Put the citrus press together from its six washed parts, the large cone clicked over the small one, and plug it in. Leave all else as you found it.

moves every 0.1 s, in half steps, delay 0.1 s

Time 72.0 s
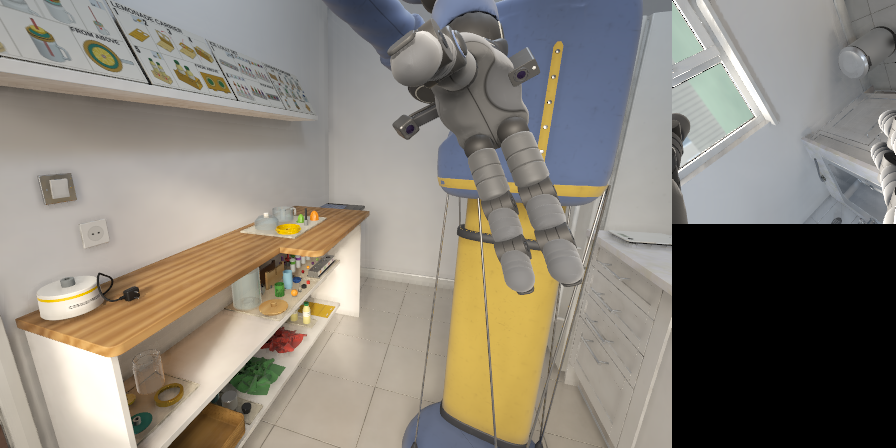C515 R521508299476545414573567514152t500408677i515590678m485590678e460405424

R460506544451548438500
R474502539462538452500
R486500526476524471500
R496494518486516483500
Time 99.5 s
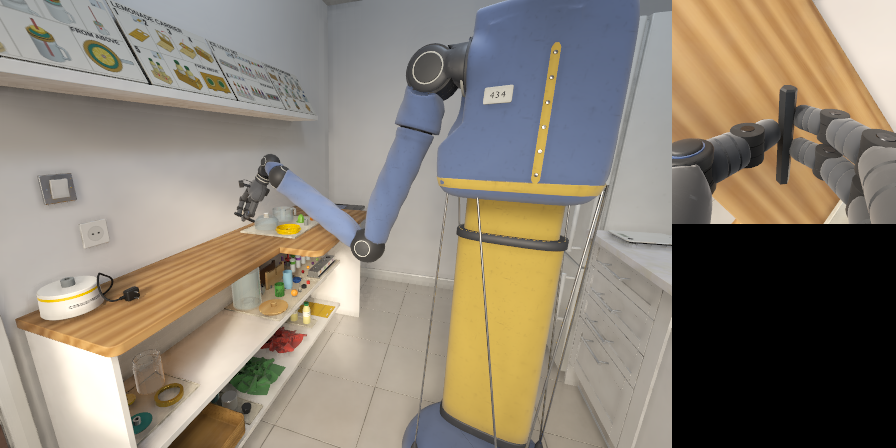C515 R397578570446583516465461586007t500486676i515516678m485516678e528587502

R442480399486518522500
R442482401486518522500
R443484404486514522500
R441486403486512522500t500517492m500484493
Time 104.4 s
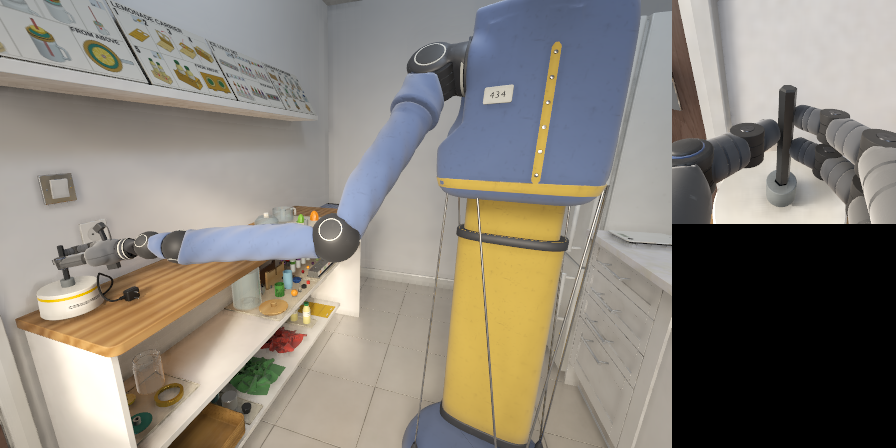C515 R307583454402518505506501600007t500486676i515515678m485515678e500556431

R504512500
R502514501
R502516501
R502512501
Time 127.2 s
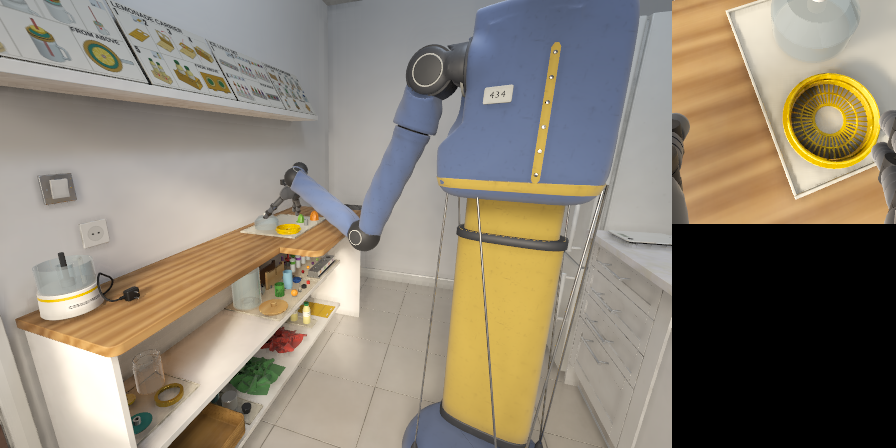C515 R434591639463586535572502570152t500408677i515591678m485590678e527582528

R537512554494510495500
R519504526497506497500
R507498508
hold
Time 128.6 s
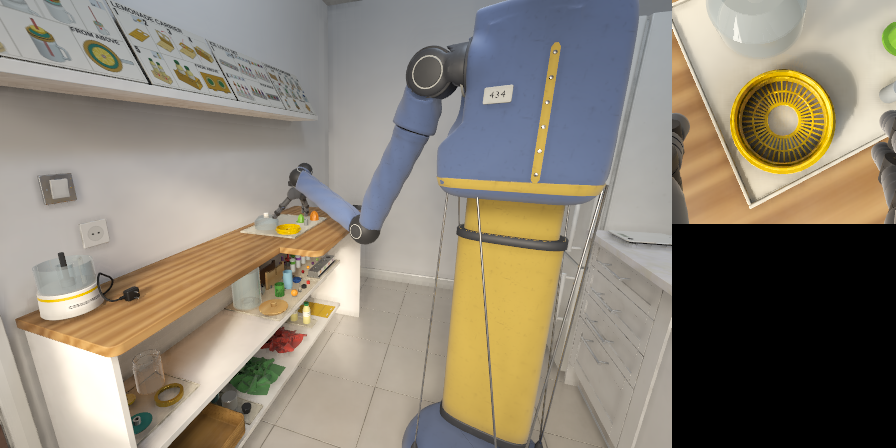C515 R440594649468588534576503565152t500408677i515591678m485590678e526580533

R489554510
R489554510
R491548509
R497538507
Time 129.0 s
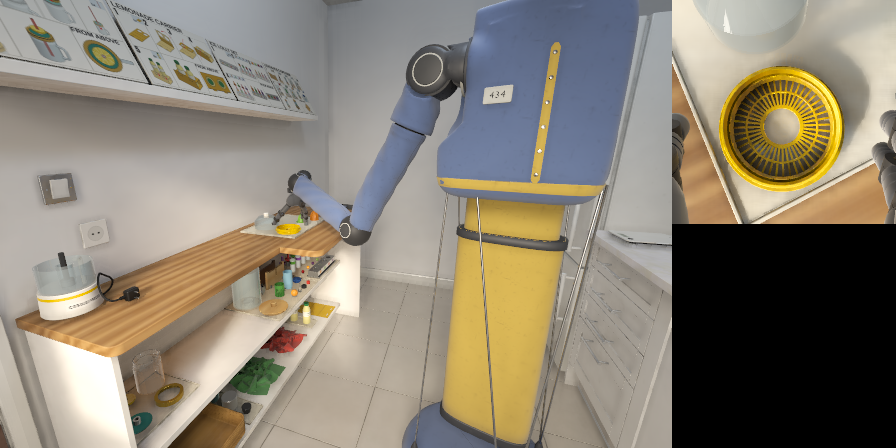C515 R438606652467589533576503565152t500408677i515591678m485590678e515578524

R498530505
R498522504
R499510502
hold
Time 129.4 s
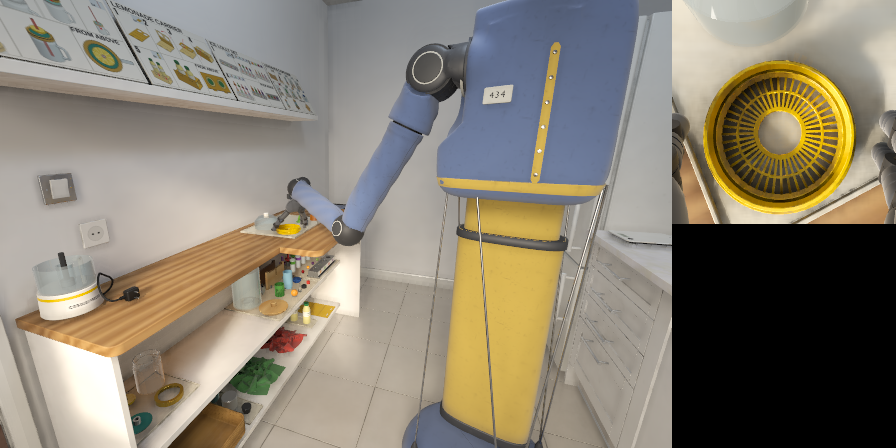C515 R437612653467588534576503565152t500408677i515591678m485590678e511577520

hold
hold
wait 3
R504496502
hold
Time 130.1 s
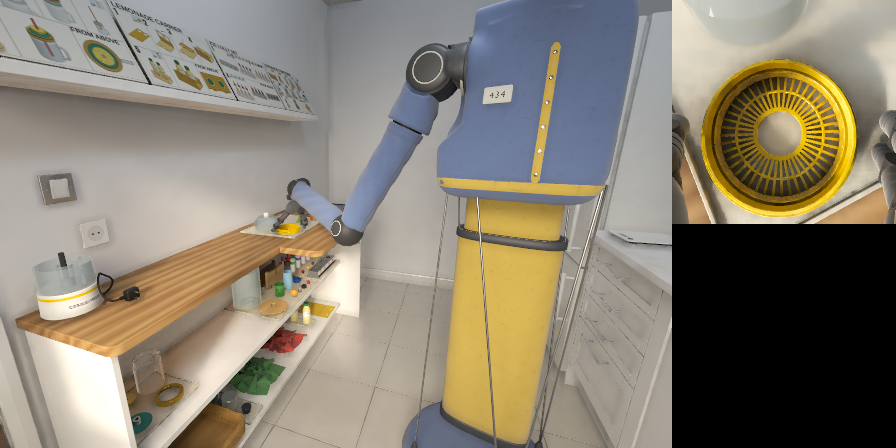C515 R437612653468588534576503565152t500408677i515591678m485590678e511577520

hold
hold
R499498497t500505500i500495500m500495500
R497498497
Ri500495500m500495500
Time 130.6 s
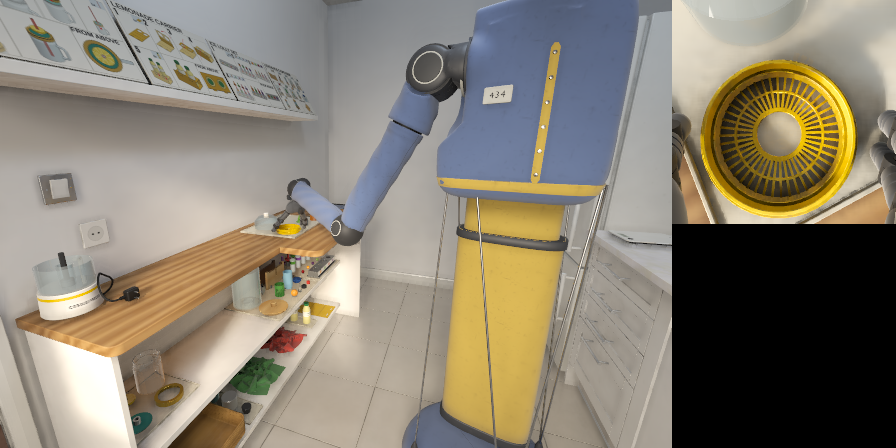C515 R436612653468588534576503565152t500412677i515586678m485587678e510577520

Rt500503499i500496499m500495500
Rt500504500i500495500m500494500
Ri500495500m500494500
Rt500504500i500495500m500494500
Ri500495500m500494501
Rt500503500i500495500m500493501
Rt500503500i500495500m500493501
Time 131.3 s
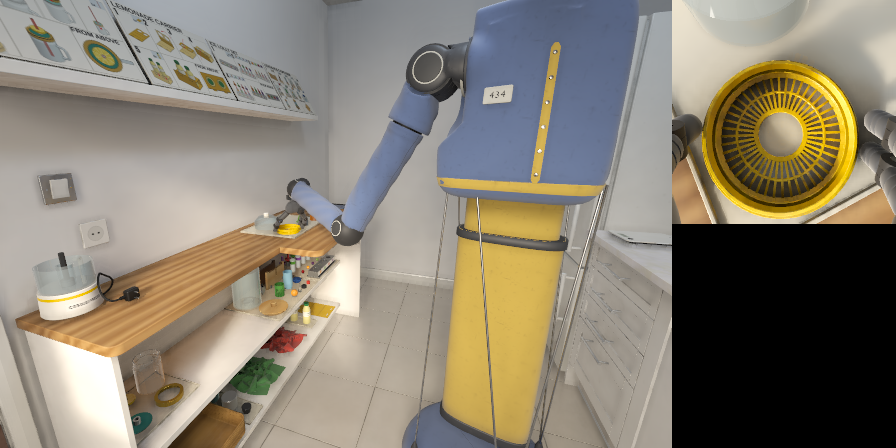C515 R436612653468588534576503565135t500419677i515575678m485578678e511577520

R501498498t500503500i500495500
Rt500503500i500495500m500494501
Rt500503499i500495500m500494500
Rt500504499i500495500
Rt500499500i500495500m500499500
Rt500501501i500499500m500497501
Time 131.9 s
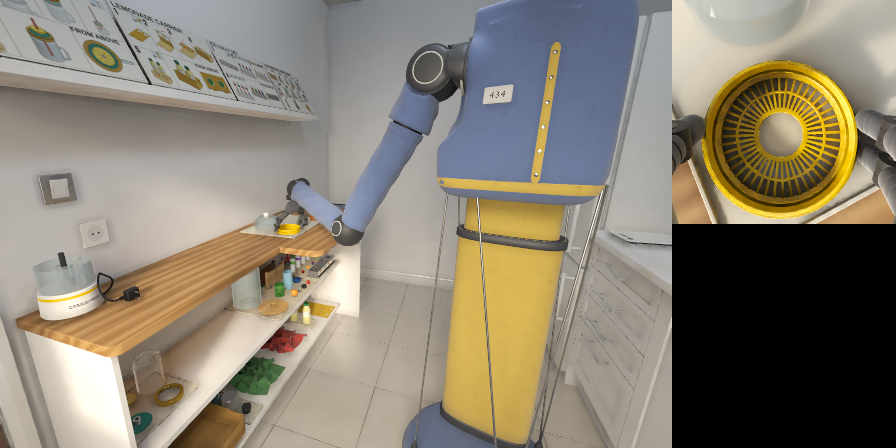C515 R436613653468588534576502565127t500423676i515569678m485576677e511577520

Rt500506502i500497501m500493502
Rt500512502i500494501m500489502
Rt500515502i500490501m500486502
hold
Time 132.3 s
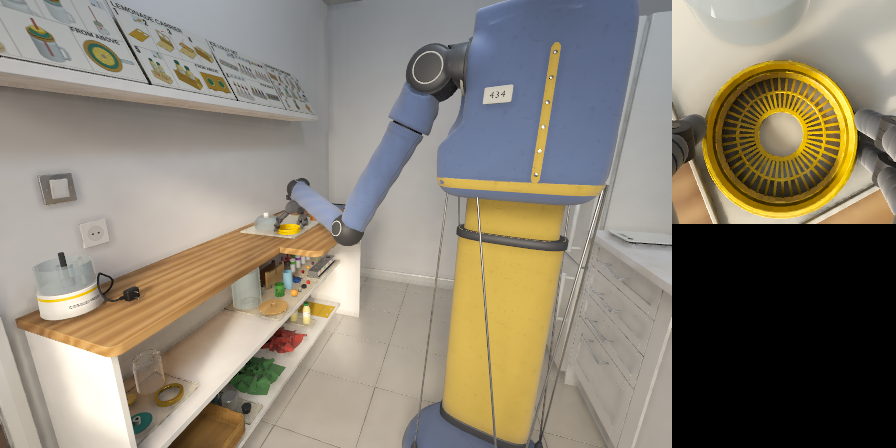C515 R436612653468588534576502565124t500425677i515568678m485575677e511577520

Ri500489501m500486502
hold
R503494499
R501470498
R500446496
R492434483
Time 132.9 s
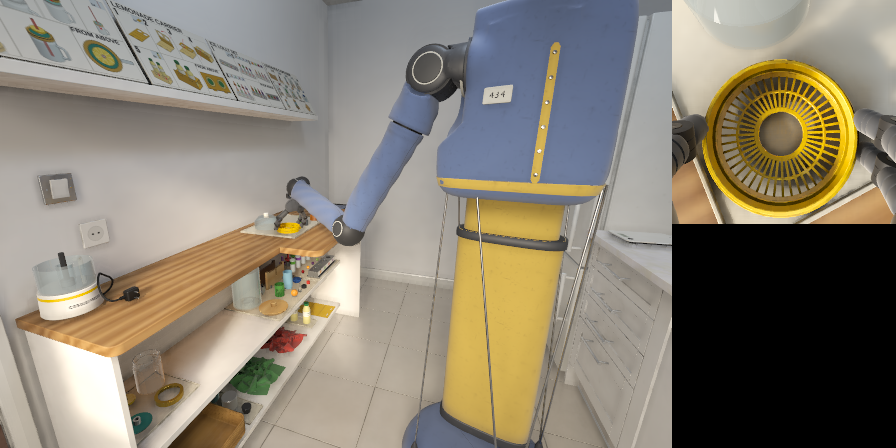C515 R436607652468588534576503565124t500424677i515568678m485574678e514578523

R482438468
R463452441500490500500
R449468420500482500500
R437476401500478500500
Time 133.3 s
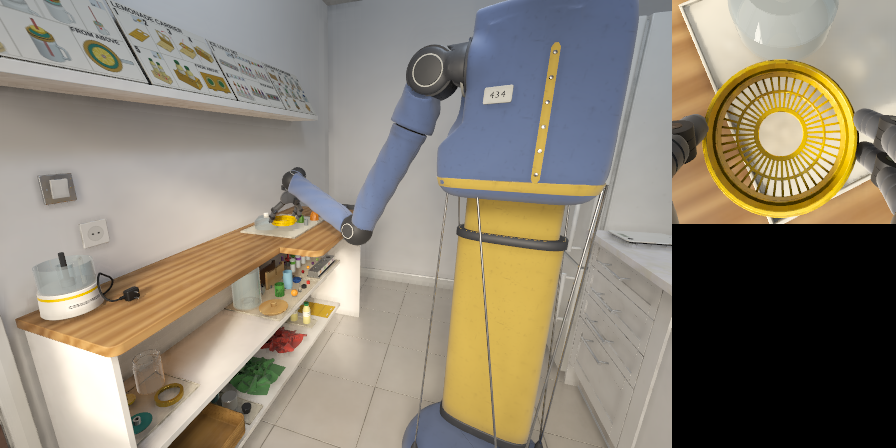C515 R429598641466588533572502569124t500424677i515568678m485574678e521580528

R432474392499478502500
R431474390497480501500
R430474389497480501500
R431474392500478500500
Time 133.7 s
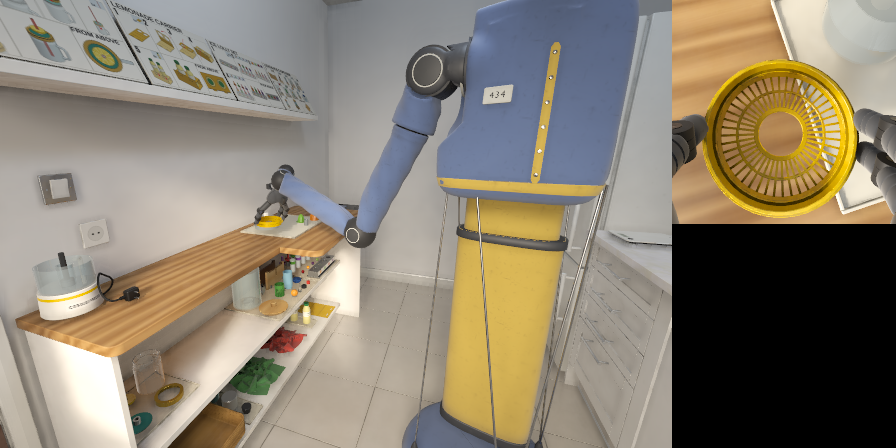C515 R414593618462588528562502579124t500424677i515568678m485574678e523581526

R431474392499480502500
R431474392497480501500
R429472391497480501500
R430472393499480502500
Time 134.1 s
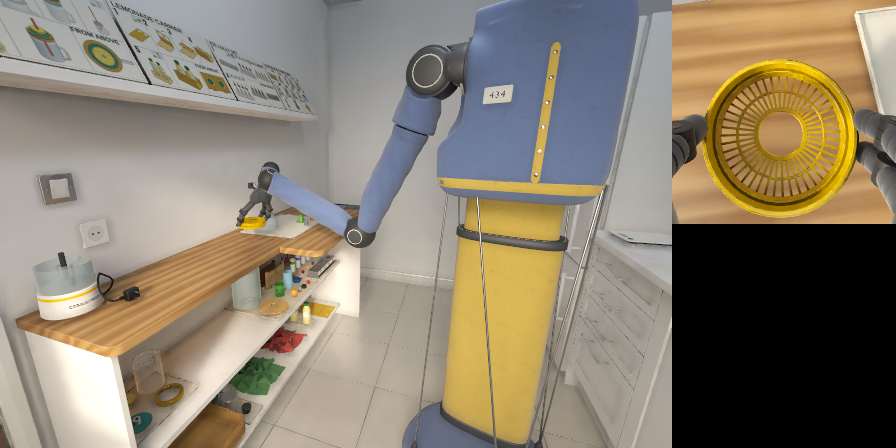C515 R398589595458588522550502586124t500424677i515567678m485574678e521580526

R431472392499478502500
R431472390499478502500
R432472392499480502500
R429472391497480501500
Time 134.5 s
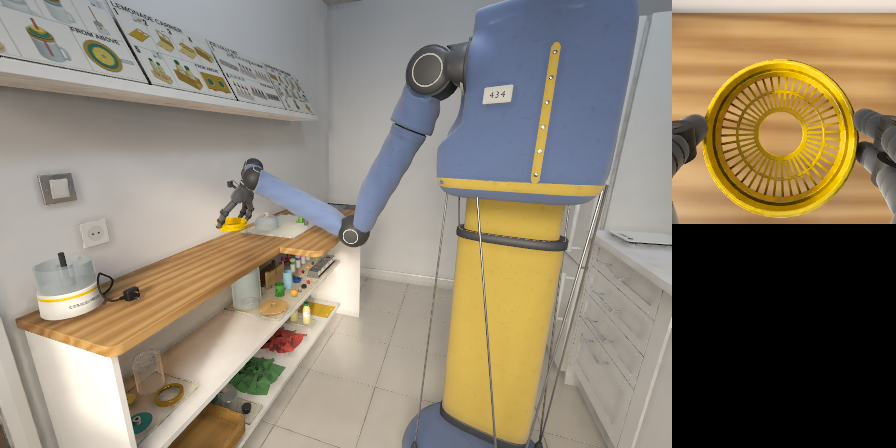C515 R383584572455588516537501593124t500424677i515567678m485574678e515578522

R431472392497480501500
R432472394499480502500
R432470394499480502500
R432472392499480502500
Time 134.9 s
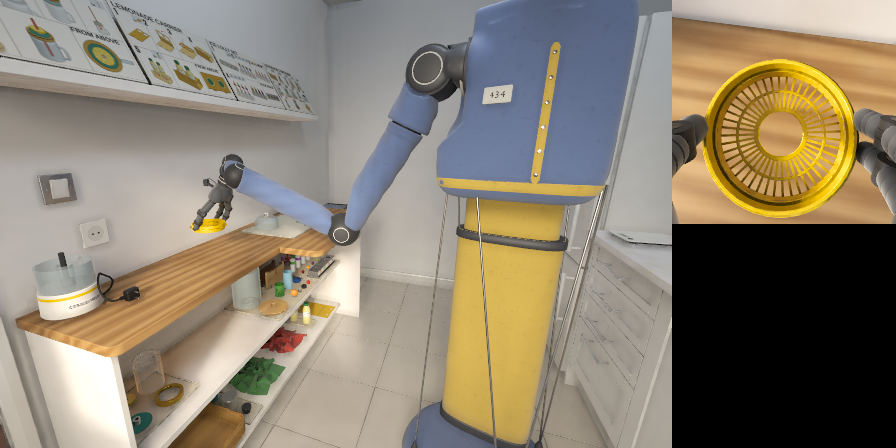C515 R367580549454588510524502597124t500424677i515567678m485574678e504574515

R432472392499480502500
R432472394499480502500
R432472394499480502500
R432472394499480502500
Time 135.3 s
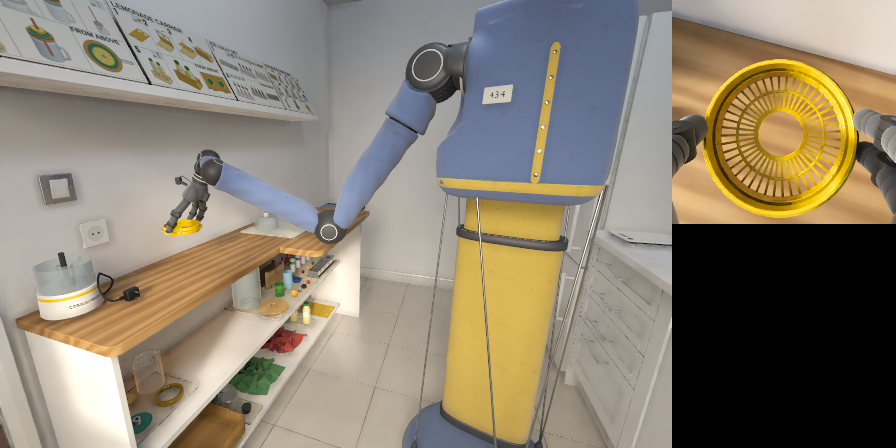C515 R352575526453588503509501600124t500424677i515567678m485574678e493569504

R432472394499480502500
R432474394498476504500
R432476392498474504500
R438478399499478502500
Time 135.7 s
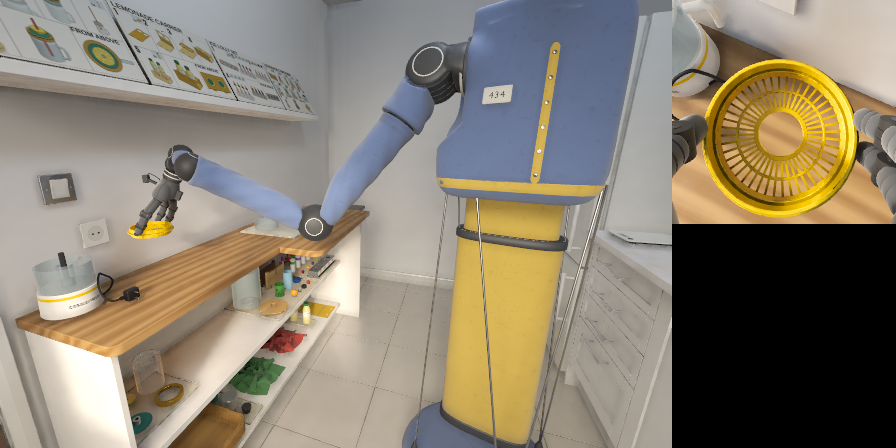C515 R337571503453588495493502600124t500424677i515567678m485574678e481560488

R441480407499486502500
R442484410
R445486409
R445488409
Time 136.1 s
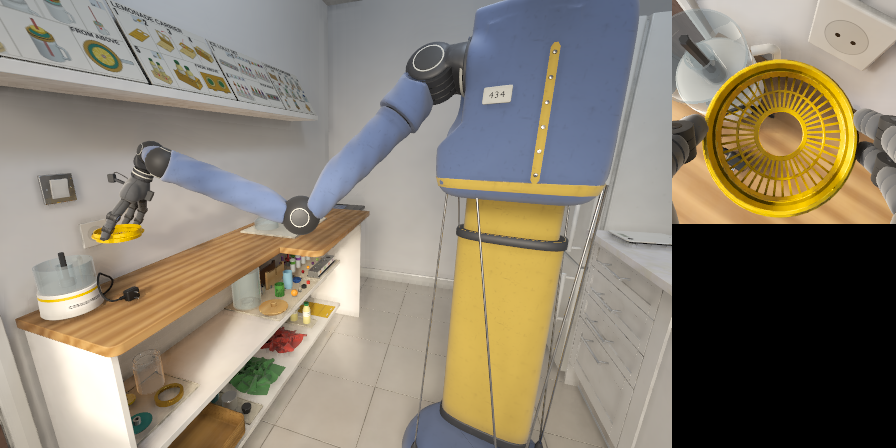C515 R323568483453588492486502599124t500424677i515567678m485574678e472551476

R444490411
R444490411
R447492414
R454494427
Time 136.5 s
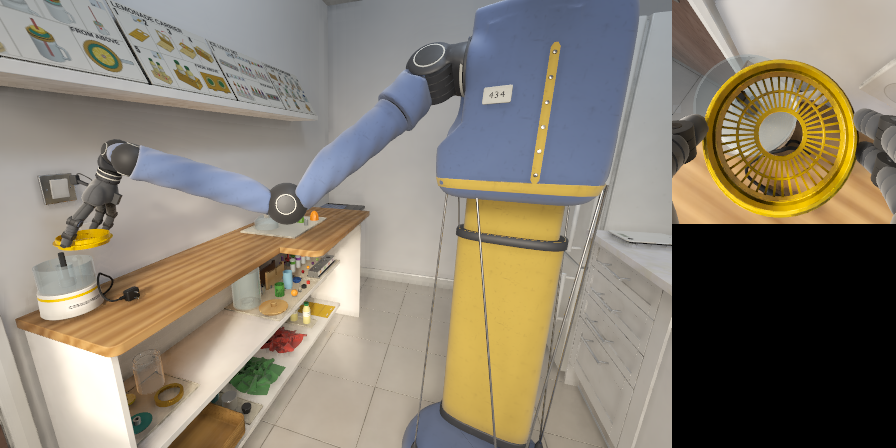C515 R311567464453588492486502599124t500424677i515567678m485574678e464538465

R467494443
R483494470
hold
hold
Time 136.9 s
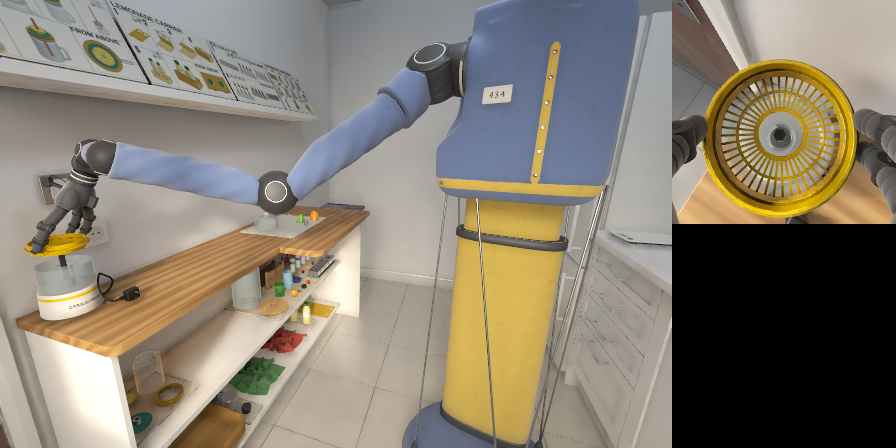C515 R305567456452588492486502599124t500424677i515567678m485574678e461532460

hold
R506500501496498505500
R507506503491498509500
R507514503488500512500
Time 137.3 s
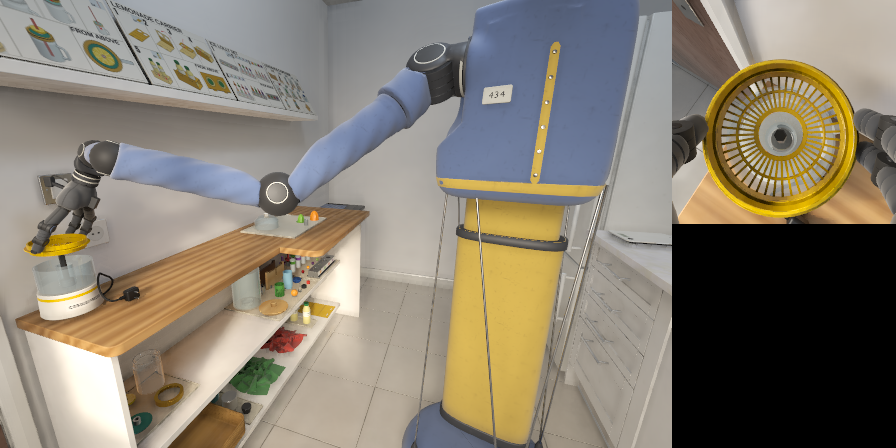C515 R306568456450586489485504599124t500424677i515567678m485574678e463535458

R508518506489500510500
R507526503495500506500
R505528504
R504518502
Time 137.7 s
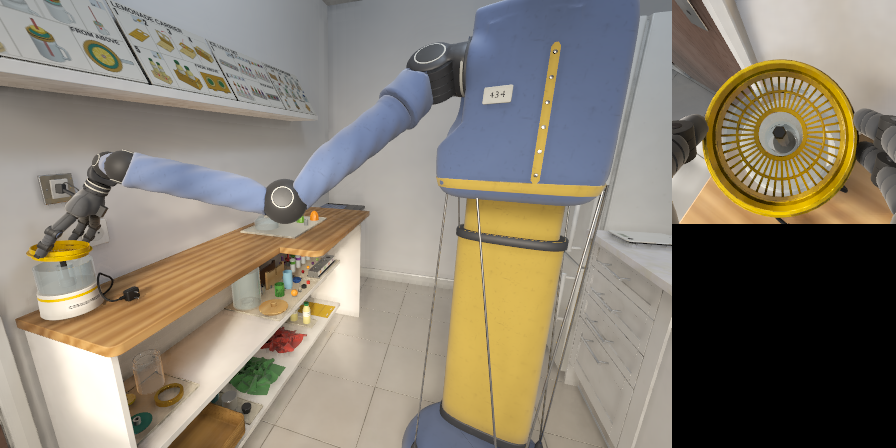C515 R306574456446583484485509598124t500424677i515567678m485574678e468538453

R504502502
hold
hold
hold
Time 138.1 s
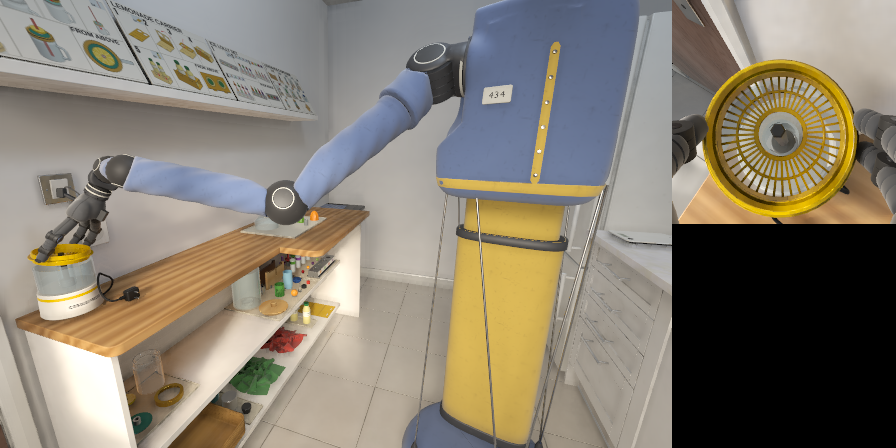C515 R306575457446583485485508598124t500424677i515567678m485574678e468538453

hold
R502500501
R502504501
R502506501501500498500e491492511
R504506502
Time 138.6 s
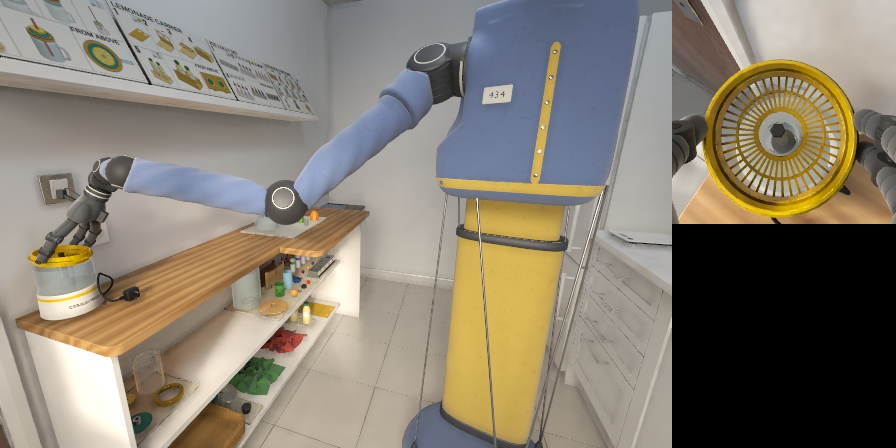C515 R306576456446583485485508598124t500424677i515567678m485574678e468538453

R505506504
R506508501
R503508499500500496500
R501508498503500488500
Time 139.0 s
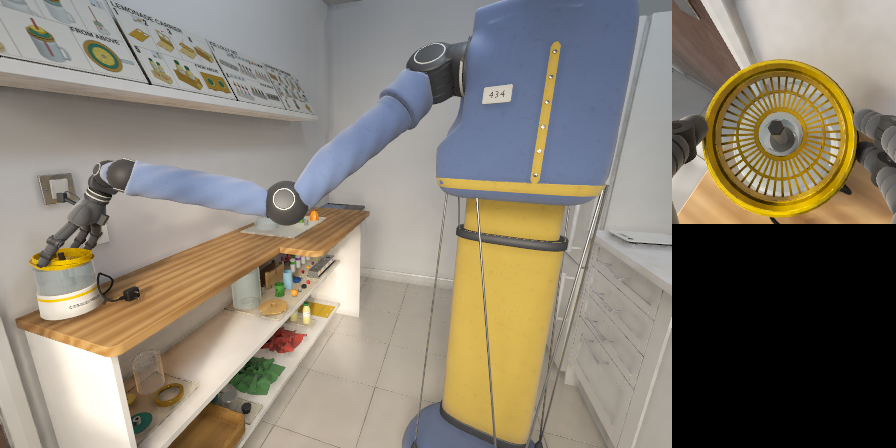C515 R306579456448584485485508598124t500424677i515567678m485574678e467538454

R496506498505500485500
R497508501505500485500
R499506502502500490500
hold
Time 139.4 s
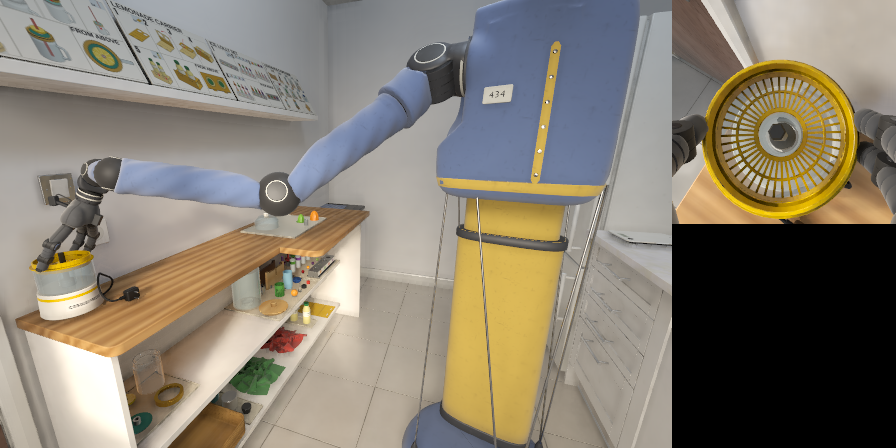C515 R305581457456589488486506599124t500424677i515567678m485574678e462532459

R504502500
hold
Rt500510501i500493501m500491501
Rt500503501i500497501m500497501
Rt500499500i500501500m500501500
Rt500498500i500502500m500502500
Rt500497500i500504500m500504500
Rt500496500i500505500m500505500
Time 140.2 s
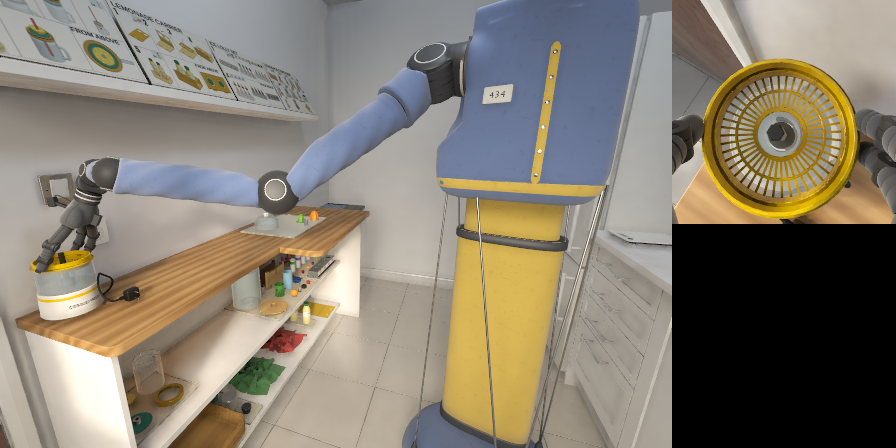C515 R305581456456589488486506599129t500421676i515569678m485576678e461532459

Rt500490500i500517500m500511500
R504496500498500499500t500491500i500518500m500510500
Rt500494500i500516499
Ri500505499
